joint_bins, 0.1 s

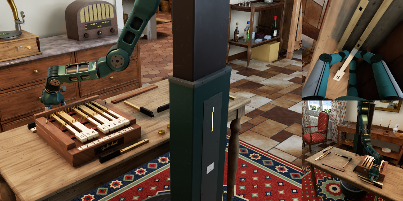R joints -43 22 61 -34 -59 -120, 456 274 18, 1 0 -100, -99 10 -1, 18, tips 0 -19 153, 13 8 153, -16 9 152. Torso joints 744. Base. Camera -769 934 680, 64 -66 -40, -73 -68 -3

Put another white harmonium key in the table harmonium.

128 128 128 128 128 128 3 128 130 127 129 128 127 129 127 128 128 128 128 128
